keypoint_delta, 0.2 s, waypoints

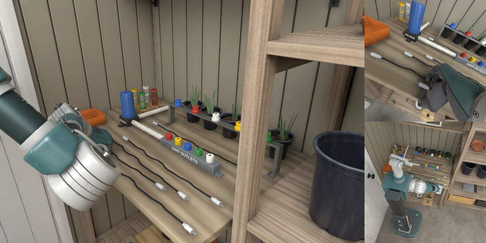R -301 481 804, -18 96 20, 75 0 66, 14, tips 17 27 106, 17 67 108, 6 44 75, -10 40 66, -22 39 60. Base. Camera 480, -1 41 91, 100 2 0

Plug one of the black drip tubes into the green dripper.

R500499500506501505495501495t500505500i500495500m500500500r500500500l500500500 B500500500
